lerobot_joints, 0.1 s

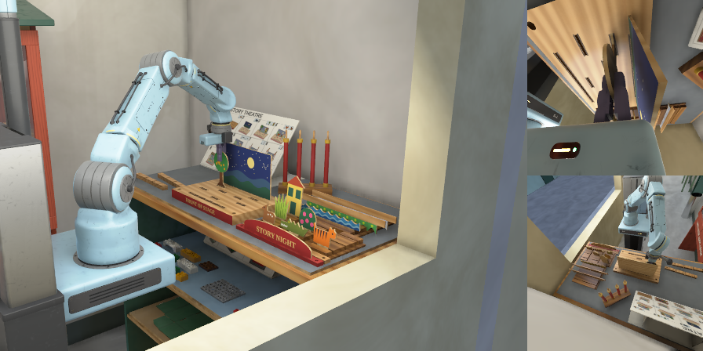R joints -35 48 -16 73 -7 72 89, 619 277 144, 0 -1 -100, 100 -2 0, 3. Torso joints 585. Camera -467 -1149 603, 64 71 -28, 75 -67 1
{"j1.pos": -34.8, "j2.pos": 48.1, "j3.pos": -15.6, "j4.pos": 72.8, "j5.pos": -7.0, "j6.pos": 71.6, "j7.pos": 89.3, "grip.pos": 4, "t1.pos": 585.5}

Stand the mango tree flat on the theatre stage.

{"j1.pos": -34.9, "j2.pos": 48.2, "j3.pos": -15.7, "j4.pos": 73.1, "j5.pos": -6.8, "j6.pos": 71.0, "j7.pos": 89.5, "grip.pos": 0, "t1.pos": 585.5}
